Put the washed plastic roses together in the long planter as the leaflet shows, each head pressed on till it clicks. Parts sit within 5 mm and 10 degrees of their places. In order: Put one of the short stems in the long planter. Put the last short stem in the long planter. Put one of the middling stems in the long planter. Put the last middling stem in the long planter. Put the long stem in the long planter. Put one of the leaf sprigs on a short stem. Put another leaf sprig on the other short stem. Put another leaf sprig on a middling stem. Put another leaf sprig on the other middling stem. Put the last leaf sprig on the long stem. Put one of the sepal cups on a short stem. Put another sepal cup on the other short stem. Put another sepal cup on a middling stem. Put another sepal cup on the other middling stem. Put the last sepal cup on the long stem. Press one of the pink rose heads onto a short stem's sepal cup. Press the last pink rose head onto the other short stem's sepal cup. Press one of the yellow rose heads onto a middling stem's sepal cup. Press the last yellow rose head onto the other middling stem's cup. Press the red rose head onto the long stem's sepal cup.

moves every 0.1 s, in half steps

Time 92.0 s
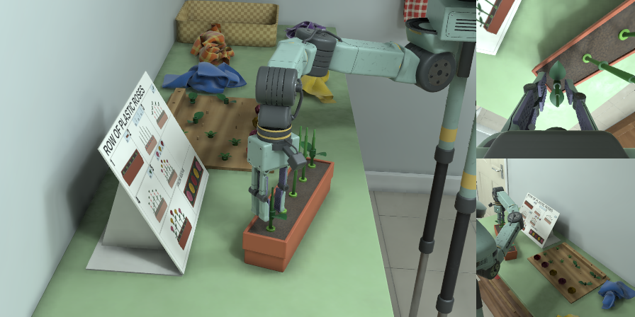C526 R519668544500600500583500556033e543618630

R500446500
R502428499
R500426504
R491446532500506500500
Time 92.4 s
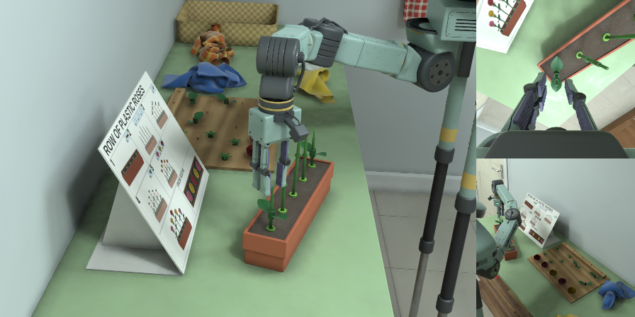C526 R519653545500600500583500556033e546612628

R481470564500512500500
R473496587500514500500
R471512598500516500500
R471520603502518499500
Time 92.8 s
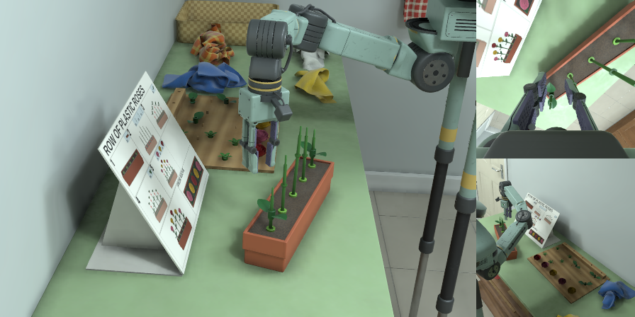C526 R513653564499600499589501546033e539609646

R469520604501518497500
R470520605501518497500
R472520605501516497500
R471520603502516499500
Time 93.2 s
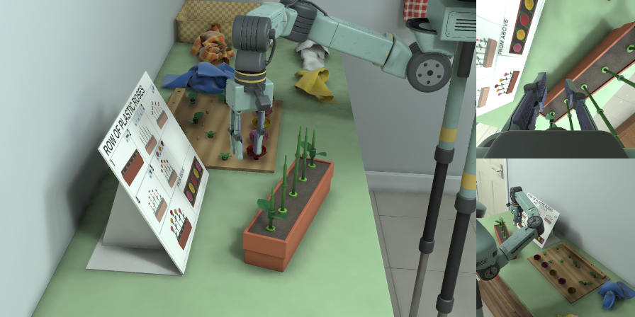C526 R507657586500600500594500534033e535610669

R469520604500518500500
R470520605500518500500
R470520605501518497500
R471520603501518497500
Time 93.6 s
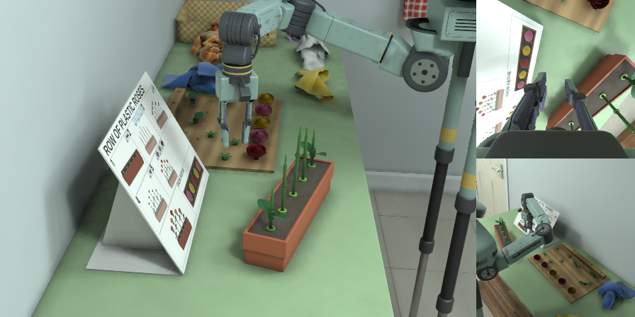C526 R501661607500600500597500523033e537612689

R471518598502516499500
R471518603502516499500
R472518600500516500500
R469520604500518500500
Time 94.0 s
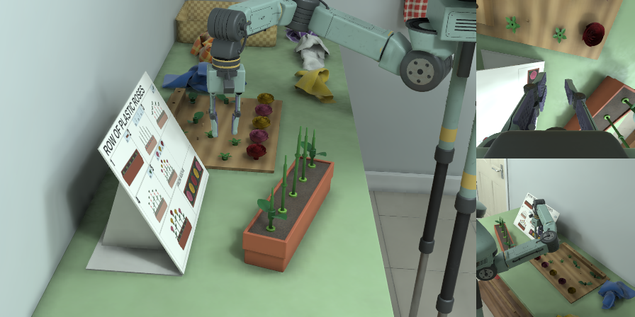C526 R494665631500600499600500509033e541614706

R469518604502518499500
R469518604502518499500
R471520603500516500500
R471520603500516500500
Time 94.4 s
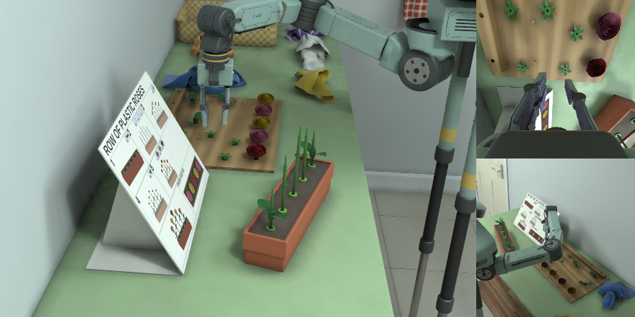C526 R488669654500600499600500496033e548616719

R471520603502518499500
R470518601502518499500
R471518603501516502500
R472518600501516502500
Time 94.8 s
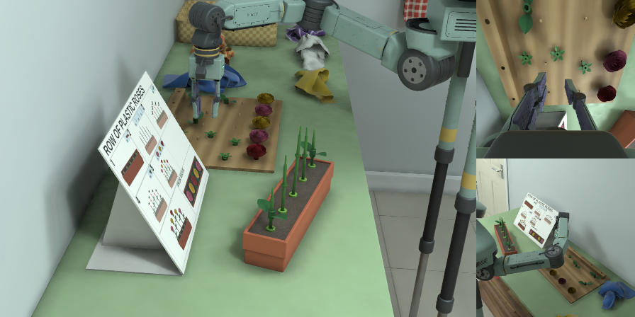C526 R482673677500600500599500483033e554619729

R471520603500518500500
R470518601500516500500
R471518598502516499500
R475516588503514501500
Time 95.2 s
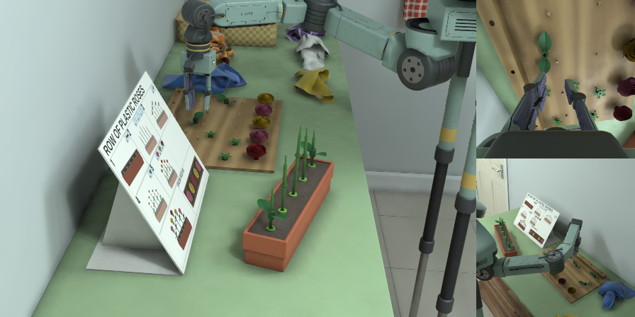C526 R476678698501600500596499471033e558622734

R478514574501512502500
R484510552501510502500
R489506532
R495502515502502499500
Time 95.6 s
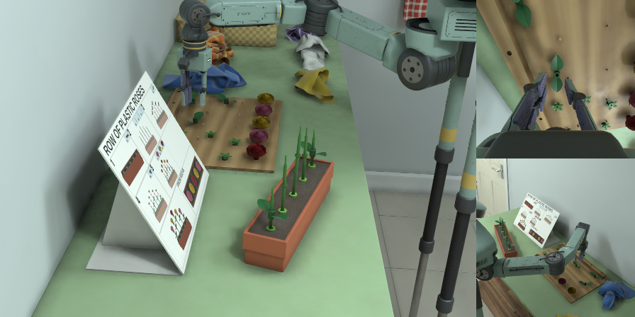C526 R473679709500600500594500465033e559624736

hold
hold
hold
hold
R499516498
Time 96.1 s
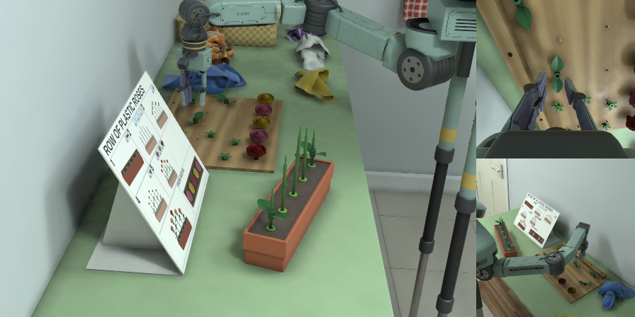C526 R473679709500600500594500465033e559623735

R501532497
R501542497
R500542500
R500532500
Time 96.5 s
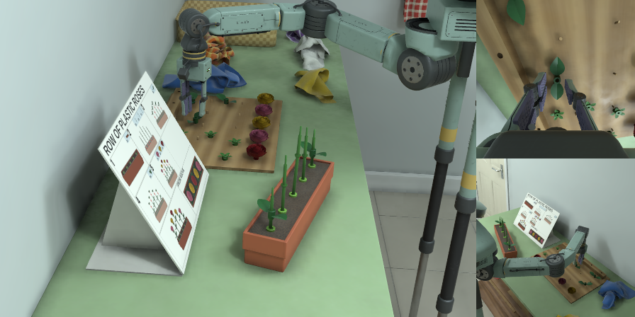C526 R473687708501600500594500465033e558627736

R500522500
hold
R500504500
R500500500500500500482
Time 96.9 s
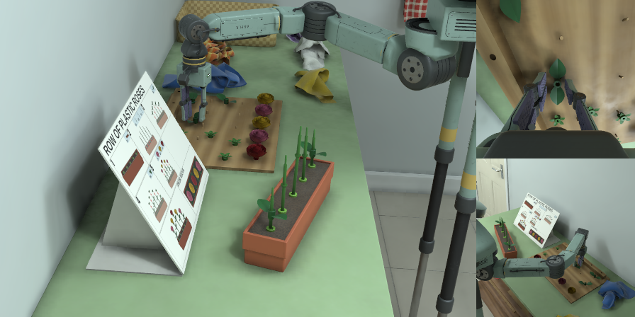C526 R473690708500600500594500465033e558629736

hold
hold
hold
hold
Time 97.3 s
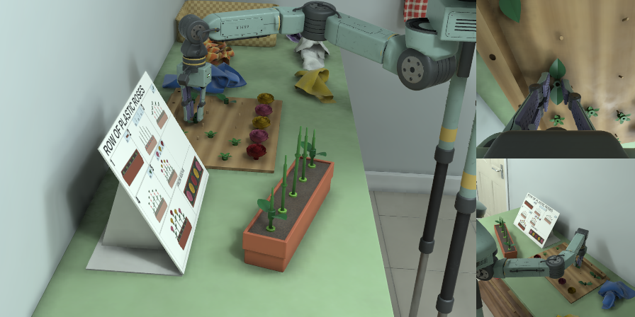C526 R473690708501600500594500465021e558629736

hold
hold
hold
R501476497
R503452490500498500500
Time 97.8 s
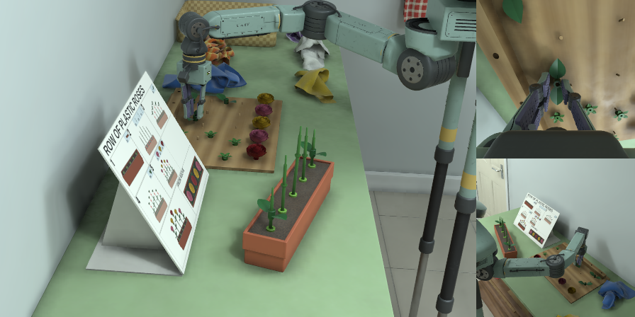C526 R473687708500600500594500465020e558628736

R508442467500492500500
R514446438500486500500
R520454418500482500500
R524464406500480500500
